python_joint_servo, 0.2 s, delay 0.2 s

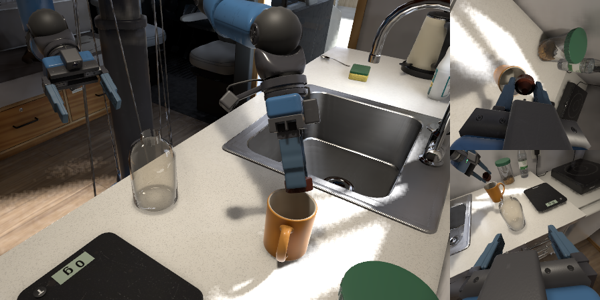R joints -19 1 117 10 -58 -10, 572 -14 1067, 76 41 -50, 47 -88 0, 94. L joints 8 54 43 0 -63 58, 830 319 1057, 55 8 -83, 77 -44 47, 41. Torso joints 765. Camera 1236 123 1383, -82 17 -54, 17 98 4
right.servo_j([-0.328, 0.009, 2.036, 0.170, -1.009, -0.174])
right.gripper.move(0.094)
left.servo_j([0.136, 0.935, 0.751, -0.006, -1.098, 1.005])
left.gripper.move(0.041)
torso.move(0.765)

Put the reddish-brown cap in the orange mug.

right.servo_j([-0.324, 0.009, 2.039, 0.172, -1.012, -0.177])
left.servo_j([0.138, 0.935, 0.742, -0.003, -1.085, 1.000])
left.gripper.move(0.027)
